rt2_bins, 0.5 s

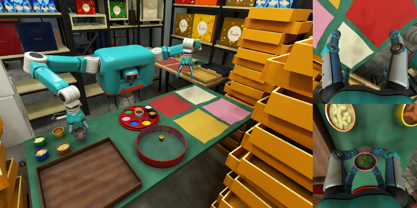R 420 -477 67, 0 1 -100, -64 76 1, 49, tips 0 -30 123, 31 0 123, 0 32 123, -32 0 123. L 381 290 209, 0 0 -100, 0 -100 0, 126, tips 0 73 123, 73 0 123, 0 -73 123, -73 0 123. Base. Camera 1176 -560 648, -68 52 -52, 59 81 4

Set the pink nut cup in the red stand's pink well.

0 123 176 153 128 128 128 186 128 128 128 128 128 128 128 128 128 128 128 128 128 128 128 128 128 128 0 128 128 128 128 128 128 128 128 128 128 128 128 128 128 128
